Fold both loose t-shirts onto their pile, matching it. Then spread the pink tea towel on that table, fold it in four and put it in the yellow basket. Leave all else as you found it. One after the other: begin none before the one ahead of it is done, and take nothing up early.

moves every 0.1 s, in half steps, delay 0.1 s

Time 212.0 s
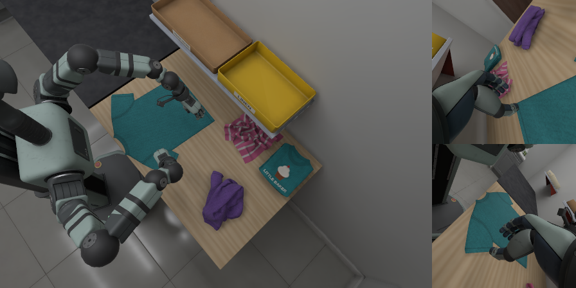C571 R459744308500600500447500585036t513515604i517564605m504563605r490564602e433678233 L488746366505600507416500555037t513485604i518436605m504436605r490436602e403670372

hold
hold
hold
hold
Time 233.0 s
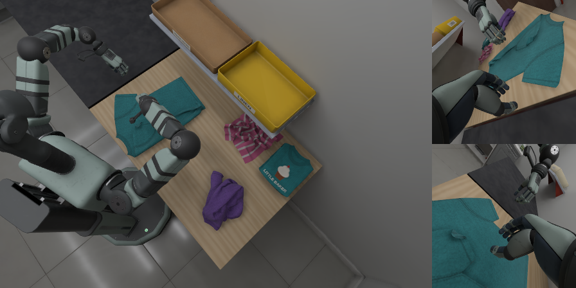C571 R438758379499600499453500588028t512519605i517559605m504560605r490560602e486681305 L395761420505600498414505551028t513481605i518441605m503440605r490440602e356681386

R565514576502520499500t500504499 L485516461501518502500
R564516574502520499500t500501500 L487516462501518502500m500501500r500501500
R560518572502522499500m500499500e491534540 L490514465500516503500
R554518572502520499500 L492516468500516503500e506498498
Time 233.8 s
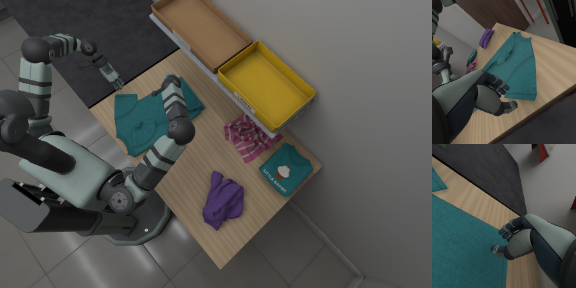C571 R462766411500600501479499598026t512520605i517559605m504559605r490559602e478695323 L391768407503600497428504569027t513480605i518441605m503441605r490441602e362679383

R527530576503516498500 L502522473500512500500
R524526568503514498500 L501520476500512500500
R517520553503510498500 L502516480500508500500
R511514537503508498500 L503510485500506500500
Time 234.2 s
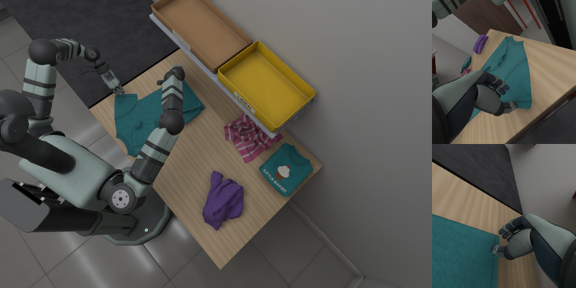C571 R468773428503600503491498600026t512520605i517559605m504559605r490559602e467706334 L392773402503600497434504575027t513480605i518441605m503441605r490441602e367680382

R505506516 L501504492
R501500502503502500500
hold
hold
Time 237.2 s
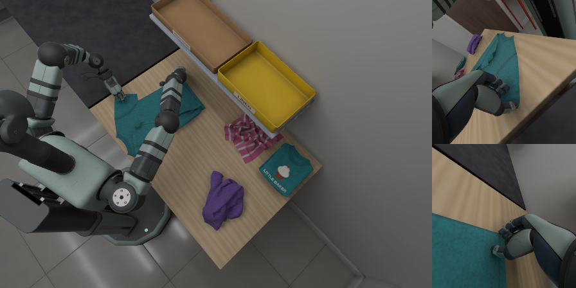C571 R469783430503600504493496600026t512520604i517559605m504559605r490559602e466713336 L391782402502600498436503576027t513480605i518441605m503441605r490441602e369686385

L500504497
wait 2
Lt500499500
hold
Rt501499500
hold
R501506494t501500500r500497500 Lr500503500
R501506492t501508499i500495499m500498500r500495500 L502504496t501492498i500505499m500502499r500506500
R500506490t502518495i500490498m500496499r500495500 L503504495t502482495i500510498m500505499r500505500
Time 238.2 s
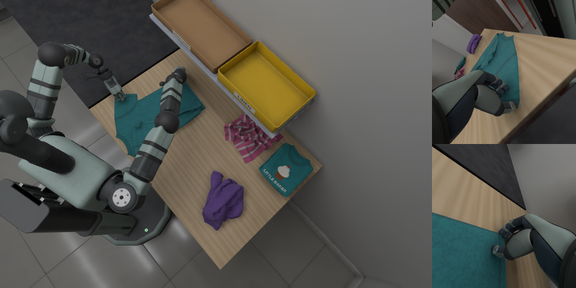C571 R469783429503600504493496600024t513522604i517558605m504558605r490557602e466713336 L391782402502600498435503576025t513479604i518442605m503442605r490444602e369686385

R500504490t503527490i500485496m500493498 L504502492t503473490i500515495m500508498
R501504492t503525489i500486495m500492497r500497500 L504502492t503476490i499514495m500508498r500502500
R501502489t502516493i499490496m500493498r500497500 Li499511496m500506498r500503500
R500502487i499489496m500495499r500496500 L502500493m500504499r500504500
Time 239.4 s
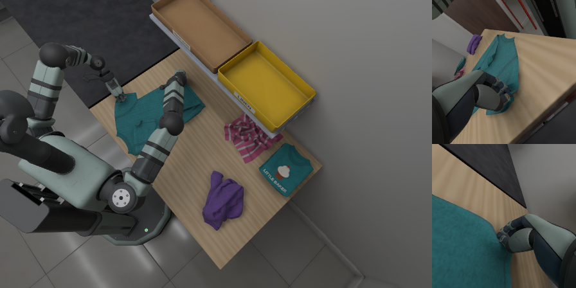C571 R469784425504600504493496600000t513546598i519544603m503544603r490545602e471710333 L393783400502600498436503576000t514461600i519452604m503456602r490455602e370686384

L498502497i498515494m501503499
Rt504512493 Lt503482491i497515494r500502500
Rm501496498r500499500 L499504498m500503499
hold
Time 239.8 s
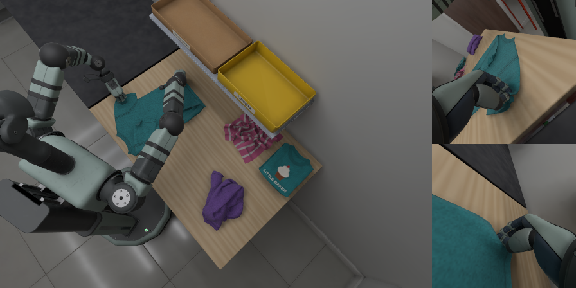C571 R469784425504600504493496600000t512547598i518544603m503544603r490543602e471710333 L392783399502600497436503576000t511458600i517452605m503457603r490457602e370686384

Ri498488495 Lt505483490i499517492m500504498r500501500
Lt505482490r500501500
hold
Rm501495498
Lm501505498
Rt505512493 Lr500501500
R502506496r500499500
Li501518493m501506497
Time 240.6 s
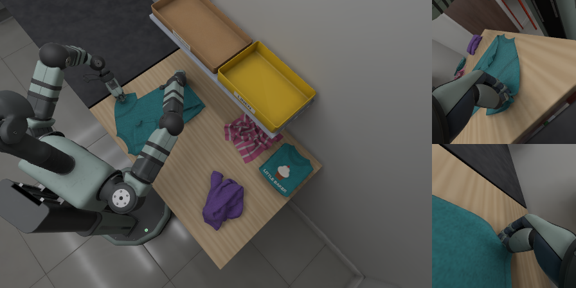C571 R469784425504600504493496600000t510546598i516544603m503544603r490543602e471710333 L393783399502600498436503576000t509458600i516453605m503456604r490459602e370686384

hold
Rt505513493
Lt507481489i501518492r500501500
Ri501487494 Lm500507497
hold
Rm501494498
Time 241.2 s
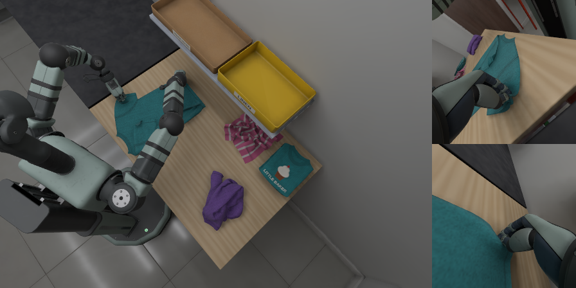C571 R469784425504600504493496600000t510546599i516543603m502544603r490542602e471710333 L393783399502600498436503576000t509458601i516454605m502456605r490460602e370686384

Lt507480489
Rt506514492
Rr500499500
Lm502507496
Li500518492r500501500
hold
Ri501487494
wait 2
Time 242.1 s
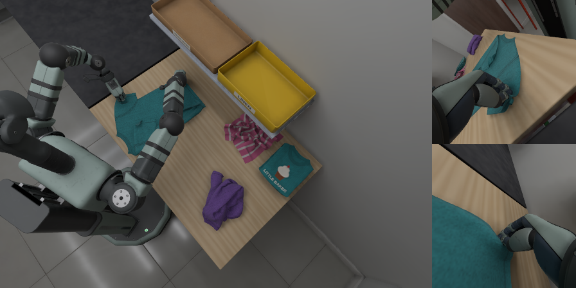C571 R469783425504600504493496600000t511547599i517542604m502544603r490541602e471710333 L393783399502600498436503576000t511456600i519456605m503455605r490461602e370686384

hold
hold
Le483500508
Le466492509
hold
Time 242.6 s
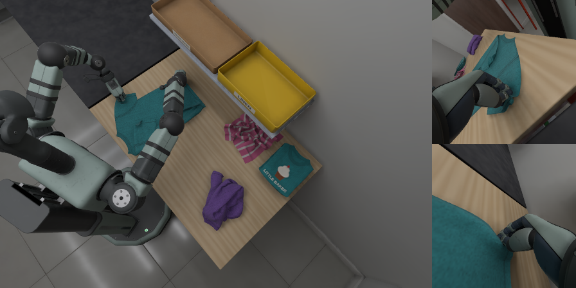C571 R469783425504600504493496600000t511547599i517542604m502544604r490541602e471710333 L393783399502600497436503576000t511456600i519456605m503455605r490461602e367685385

hold
hold
R500500497500500500500 L502500499500500500500
hold
Rm502494497
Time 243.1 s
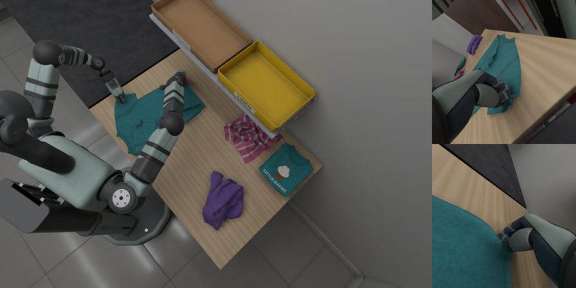C571 R469783425504600504493496600000t511547599i517543604m502544604r490541602e471710333 L393783399502600497436504576000t511456600i519456605m503455605r490461602e366684385

R500500497 L499500498
hold
R500498497 L500496497
R501494494501496502500 L502484493503500500500
R502488493504494502500 L506474488504500502500
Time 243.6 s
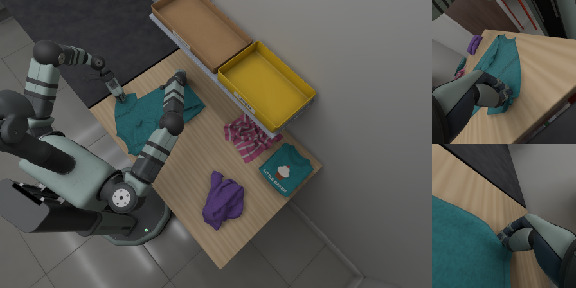C571 R469783425503600504492496600000t511547599i517543604m503544604r490541602e471709333 L393781399502600498436503576000t512454600i518460604m503455605r490461602e366683384

R504482492504494502500 L510468484504500505500
R505482491504492502500 L511464481504502505500
R504480489504492502500 L512462480505502503500
R506480488506492501500 L515462478505500503500r500498500
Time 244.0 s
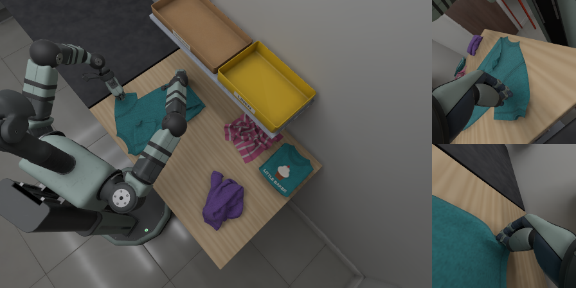C571 R470780424502600507487493599000t511547599i517543604m503544604r490541602e475707330 L395775397500600501436499577000t512453599i518460603m503455605r490461602e369676378

R507480487506490501500 L519460472505500503500t504486491r500497500
R508484488504492502500 L517468474505502503500
L509484485t504488493i499510495
L501496494t502495497i500505498m501506497
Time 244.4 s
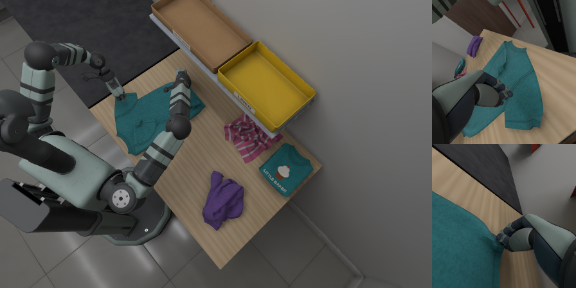C571 R472776422501599510482490598000t511547599i517543604m503544604r490541602e478705327 L399768392497600505437495577000t512452599i518461603m503455605r490458602e371670371

L497500500t501503501i501501501m500503499
Lt500510503i502497503m500501500
Lt499509502
Rt504511493i500488494m501494497r500501500 Li501498500
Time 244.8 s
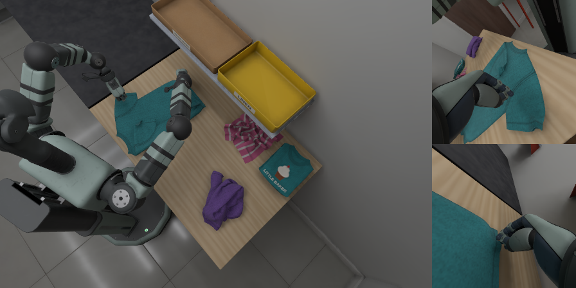C571 R471777422500599510481490598000t511547599i517543604m503544604r490541602e478705327 L398768392497600504437495577000t511456600i519459605m503456605r490458602e371670371

Rt503504497i501493498m500497499 L500498497t499505501m501502499
Rt501496501i502498501m500499500 Lt499505501
Rt501489503i502503503m500501501 L499498498t498505501
Rt500490503 Li501497501
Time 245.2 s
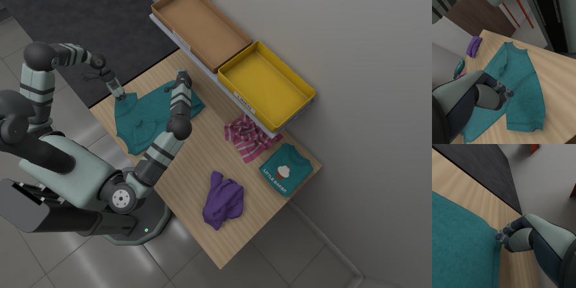C571 R472777422500599510481490598000t512544599i519544606m503544604r490542602e478705327 L399768392497600504437495577000t512458599i519460605m503457605r490458602e371670371

Rt499491502i500502501 Li502496501
Ri501500500 Lt497504501i503494502
R499498498t499495501i501500500r500501500 L498498501t497506501i502495501m500499500r500499500
R497498500500502500500t500495502i500503501m501502500r500504500 L495500504499498498500t497509502i502493502m500497501r500497500
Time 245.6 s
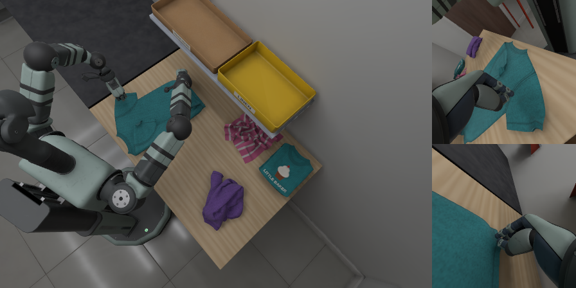C571 R472777422500599510482490598000t511536601i520545606m503545605r490542602e478705328 L398768392497600504437495577000t512458598i521459605m504457604r490458602e371670371

R496500501497504500500t500493502i499508501m501504500r500506500 L493502508t496514502i501492502m500493501r500493500
R492498503497506500500t501495502i500506501r500506500 L492502512497500500500t496511502i500493501m500494501
R492498503499506498500t501493501i499507500m500506500r500507500 L491506515496500498500t499510502i498493501m500493500r500492500
R495498504499506498500t501498501i499502499m500501500r500503500 L491508515t501505502i499495501m500497500r500496500
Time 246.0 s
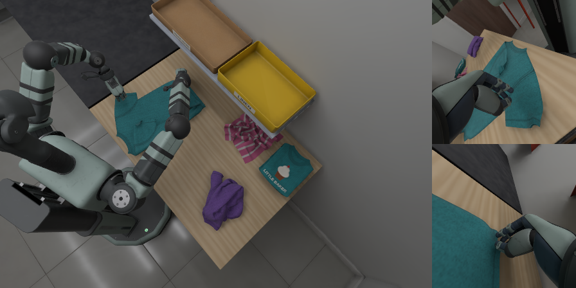C571 R470777423501600509485492599008t511529603i519550607m504550605r490550602e476705329 L397768395498600502436497577009t509471601i521449607m503450605r490450602e369672374

R495498504497508500500t501496501i499504499m500503500r500504500 L492512512498500497500t502506502i498495500m500494500r500494500
R496500501496508498500t501500501i499503498m500501500r500501500 L492514512498500497500t502501501m500498500r500498500
R496500501496508498500t501497501i500505498m500504500r500504500 L493516511496498498500t502504501i499497499m500496500r500496500
R496498501497508500500t501500500i500501499m500501500r500501500 L496516508496498498500t501500501i499500499m500499500r500499500
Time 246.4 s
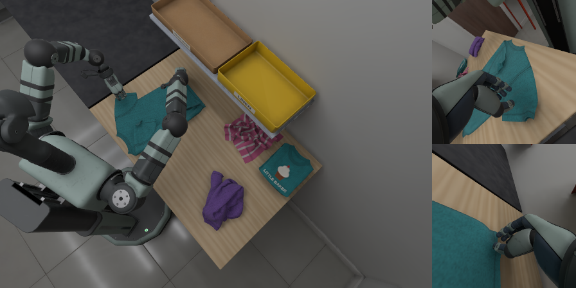C571 R470777424503600506491494599014t512526604i518552606m504553605r490553602e473705331 L395772398500600500435500576018t511476603i519445607m503446605r490445602e366676379

R497498500497508500500t500497500i500504500m500503500r500503500 L497518505498500497500t501504501i499497499m500496500r500496500
R499500498497506500500t500499500i500501500m500501500r500501500 L498520504498500497500t501501501i499499499m500498500r500499500
R500508497499504498500t500496500i500505500m500504500r500504500 L498524501t501504500i499495499m500495500r500496500
R499516496t500493500i500507500m500507500r500507500 L500526500t501506501i499493499m500493500r500493500
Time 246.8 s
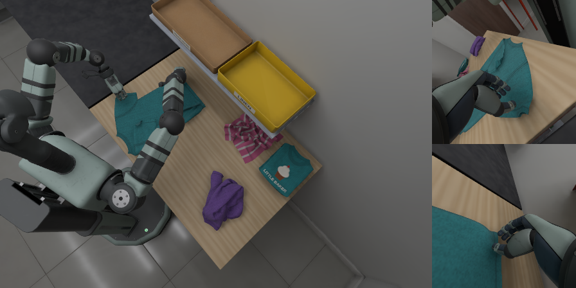C571 R469778425503600504495496600019t513524604i518555606m504555605r490556602e471705332 L395776399502600497435503576024t512479604i518442606m503442605r490442602e365680383

R499518496t500492500i500507500m500507500r500507500 L500524500500500500500
R500518497 L502518499
R500510497 L500510497t500502500
Rt500499500
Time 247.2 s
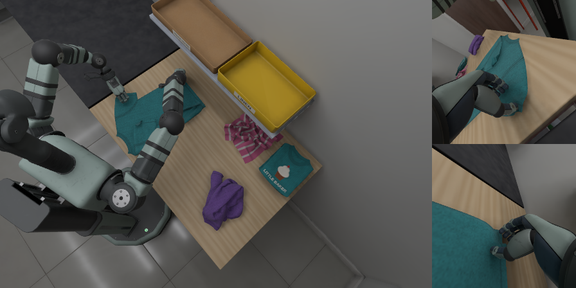C571 R469781425503600504496496600033t513516604i518562606m504562605r489562602e471707333 L395781400502600497435504576035t512484605i517436605m503436605r490436602e366683384

R499498496
hold
hold
hold
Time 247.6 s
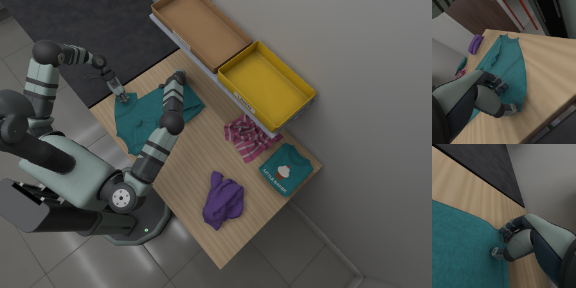C571 R469781425503600504496496600034t512516604i518562606m504562605r489563602e471707332 L395781400502600497435503576036t512485604i517436605m503436605r490436602e366683384

R500500497 L500500497
R500502497 L500502497
R500504497 L500504497
R500506497 L500504497
R499506498 L500504497
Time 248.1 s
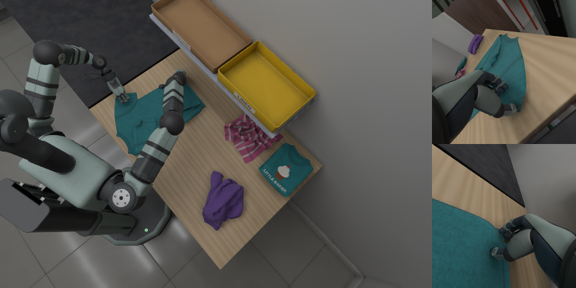C571 R469783425503600504496496600034t512516604i518562606m504562605r489563602e471708333 L395782400502600497435503576036t512485604i517436605m503436605r490436602e366684385

R499504498 L500504497
R499506496 L499504498
L499506498
hold
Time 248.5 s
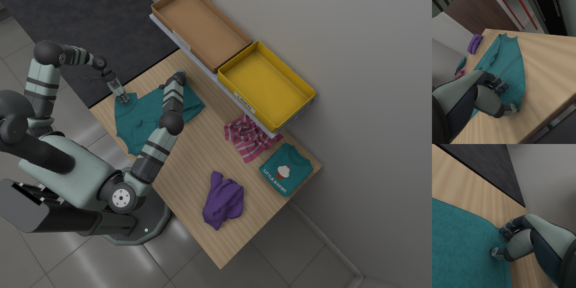C571 R469783425504600504496496600034t512516604i518562606m504562605r489563602e471709333 L395782400502600497435503576036t512485604i517436605m503436605r490436602e367684385

R500508497
hold
Lt501500500
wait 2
Ri500499500r500498500 L500504497r500503500
R501508494t501506499i500496499m500499500r500495500 L502504496t501493500i500504500m500502500r500506500
R499506493t501515497i500491498m500496499r500494500 L502504496t502483497i500509499m500505499
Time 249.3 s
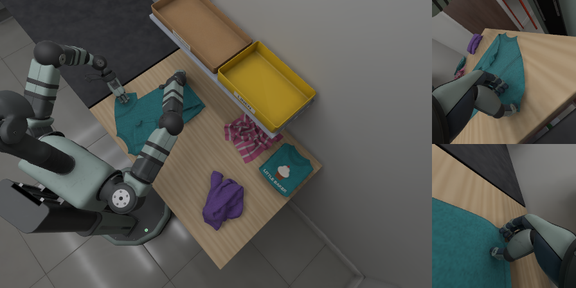C571 R469783425504600504496496600033t512516604i518562606m504562605r489562602e470709333 L395782400502600498435503576036t512485604i517436605m503436605r490437602e367684385

R501506492t502525493i500486496m500493498 L503504495t503472492i500515497m500508498
R499506493t503527491i499485496m500491498r500497500 L503502495t503472490i500516496m500510498r500503500
R499504493i499488497m500493499r500497500 L502500493t502483493m500508498r500505500
R500502490i500491498m500494499r500495500 L502500493t501493498i500508498m500506499r500506500
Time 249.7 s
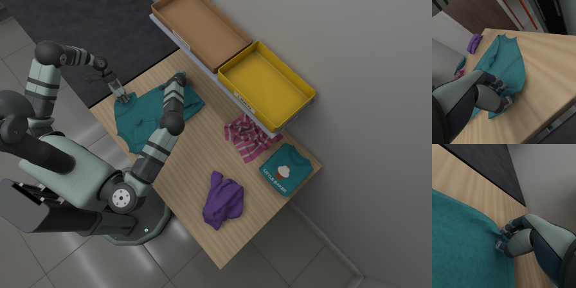C571 R469784424504600504496496600001t514538599i517550603m504553603r489556602e472708332 L395783399502600497435503576000t514460598i518449603m503447603r490444602e367684385

R500504490t501507498i500492498m500496500r500495500 L501502494t500497500i499507498m500503500r500505500
R501504492i500491498m500497500r500495500 L502502496m500503500r500505500
R500506490t500505499i499492498r500496500 L503504495t500498500i500506498r500504500
R500508490i499491498m500498501r500496500 L503504495t501496499i500508498m500503500
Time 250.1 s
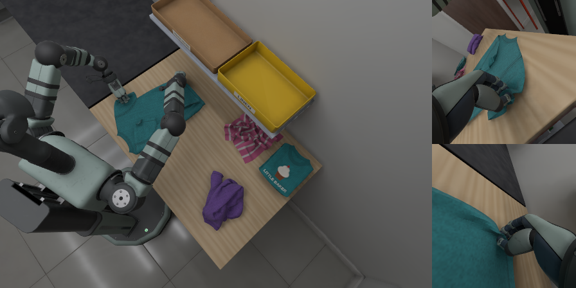C571 R469783423504600505496496600000t514539600i518550604m504550603r489550603e473708332 L396783398502600497435503576000t514461599i517449604m503449603r490449602e368684385

R500508490t500504499i500492498 Lr500502500
R501508489t501509496i500489496m500496499r500498500 L503504495t502488495i499511497m500505499r500502500
R501510489t501509497i500489496r500498500 L502504493t502486494i499512496r500502500
R501510489t502515493i499485494m500495498 L502504493t502483492i499513495m501505498
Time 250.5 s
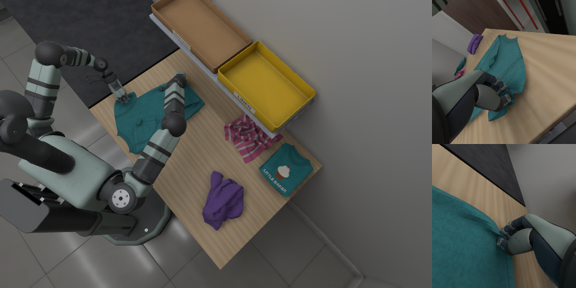C571 R469783422504600505496495600000t514538600i518549605m503548604r489547603e473707331 L396783398502600497435504576000t514462601i517451604m503451603r490452602e368684384

R501508489t502516492m500495498r500498500 L503504495t503482491i500514494m501506498r500502500
R501510489t502517491i499483493m500494498 L503504495i500515494r500502500
R501510489 L503504495t503482491m500507498
Rt503518490i498482493r500499500 Lt502481490
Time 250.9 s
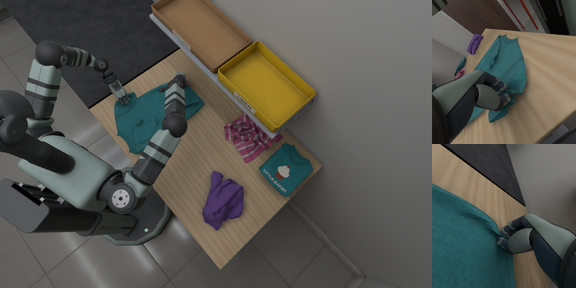C571 R470783421504600505496495600000t514540601i520548605m503546603r489545603e474706330 L397783397502600497435504576000t514462601i518451605m504452604r490454602e368684384

R498508491m501494498r500498500 L502504496i499516493m500507497r500502500
Lt502480490
Rt503519490i498482492
Rm501494497r500499499 Li497516493
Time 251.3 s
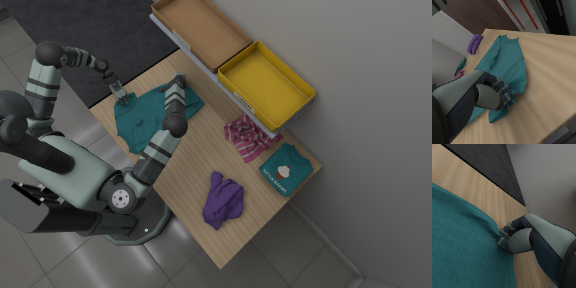C571 R469783421503600505496495600000t513539601i518548605m503546604r489543603e474706330 L397783397502600497435504576000t514461601i520451605m503453604r490456602e369684384

Lt502481489m501507497r500501500
Rr500499500
hold
Rm500493497
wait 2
Le489502506
